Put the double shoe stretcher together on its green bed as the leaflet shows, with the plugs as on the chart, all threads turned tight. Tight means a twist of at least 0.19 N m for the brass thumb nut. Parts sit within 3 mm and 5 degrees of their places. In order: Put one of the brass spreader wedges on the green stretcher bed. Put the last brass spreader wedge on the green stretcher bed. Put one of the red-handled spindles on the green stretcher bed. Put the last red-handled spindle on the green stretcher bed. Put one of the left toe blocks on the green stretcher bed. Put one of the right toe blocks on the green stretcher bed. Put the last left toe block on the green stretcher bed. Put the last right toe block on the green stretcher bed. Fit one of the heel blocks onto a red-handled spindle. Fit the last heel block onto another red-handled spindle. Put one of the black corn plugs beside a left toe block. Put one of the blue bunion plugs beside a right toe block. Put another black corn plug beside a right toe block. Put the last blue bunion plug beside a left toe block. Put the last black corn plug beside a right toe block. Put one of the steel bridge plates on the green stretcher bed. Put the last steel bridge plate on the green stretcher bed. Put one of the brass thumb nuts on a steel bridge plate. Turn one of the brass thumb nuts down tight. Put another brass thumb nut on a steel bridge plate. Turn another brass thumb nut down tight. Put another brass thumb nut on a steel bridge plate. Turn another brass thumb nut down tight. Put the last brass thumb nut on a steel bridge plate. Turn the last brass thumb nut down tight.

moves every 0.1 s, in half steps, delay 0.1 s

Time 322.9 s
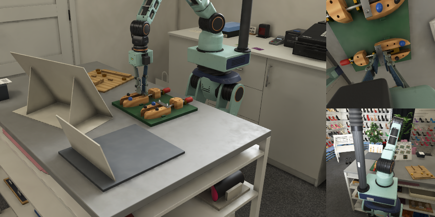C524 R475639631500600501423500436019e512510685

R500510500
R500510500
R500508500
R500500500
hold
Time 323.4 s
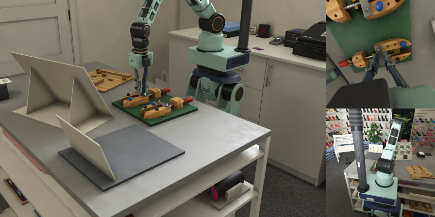C524 R475641631500600500423500436019e511511684

hold
hold
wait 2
R497500501
R494500501500498500500
R500502500
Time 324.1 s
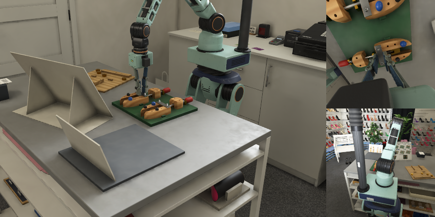C524 R475641631500600501423500436019e511511684

R504502498
R502502497
R501502496
R497502501
R499502504
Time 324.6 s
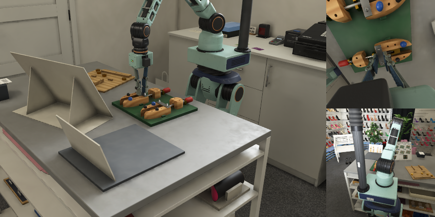C524 R475641631500600501423500436019e511512684

R497504505
R498504503502500501500
R499504497
R503504495
R499504497
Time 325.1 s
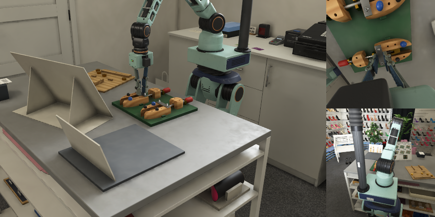C524 R475641631499600501423500436019e512511684

R498506499
hold
R498508499
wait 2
R498500499500500500500
hold
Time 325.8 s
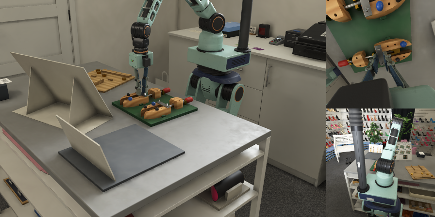C524 R475641631499600500423500436019e512511684

hold
hold
R498502499500500500510
hold
hold
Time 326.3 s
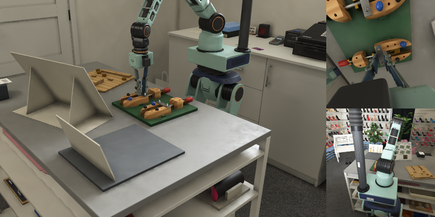C524 R475641631499600500423500436021e512511684

R500502500
R500498500
R500490500
R497478505
R492460516500502500500
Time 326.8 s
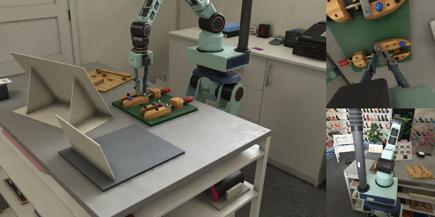C524 R474640631499600500423500436029e512511685

R480454535500510500500
R462464561500530500500
R447484585501544498509
R438494596501548498500
R434500602500548500500
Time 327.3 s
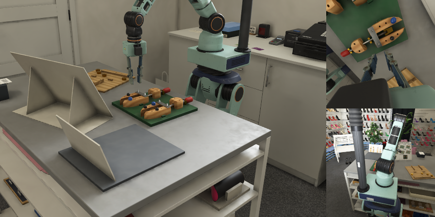C524 R465631646499600501410500456033e514506693

R434502605500548500500
R434502605500548500500
R435502603500548500500
R434502605500548500500
R434500602500548500500
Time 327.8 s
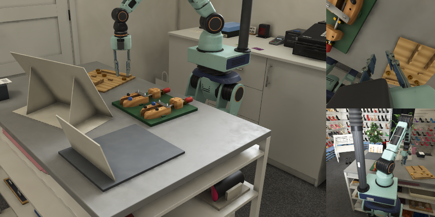C524 R447632675500600500400500501038e510506703

R435500603502548501500
R434502605502548501500
R435502603500548500500
R436502599500546500500
R438502596502546501500
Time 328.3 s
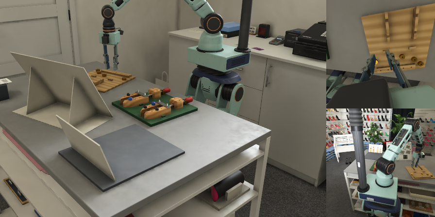C524 R431632701500600500409500541038e502511712

R446506584501544503500
R455510569501538503500
R469516551500522500500
R478520534500510500500
R489518517
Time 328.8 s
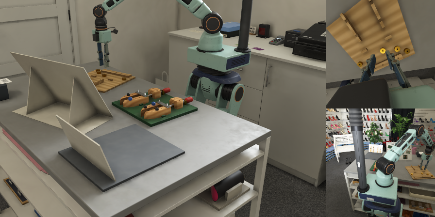C524 R417635723501600500429501571038e494521719

R497512505
R500508500
R501504498502500501500
hold
hold
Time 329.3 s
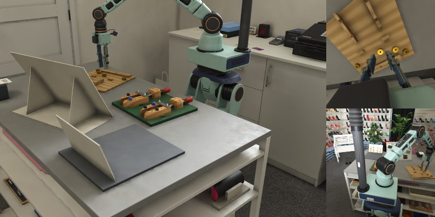C524 R416637724500600500430500571038e492523720

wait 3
R500510500
R500520500
R500530500
R500532500
R500534500
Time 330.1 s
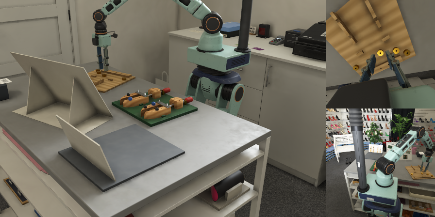C524 R416640724500600500430500571038e491524720

R500532500
R500524500
R500516500
hold
hold
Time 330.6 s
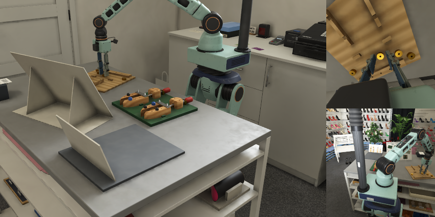C524 R416648724500600500430500571038e488528720

R500500500499500502477
hold
hold
hold
hold
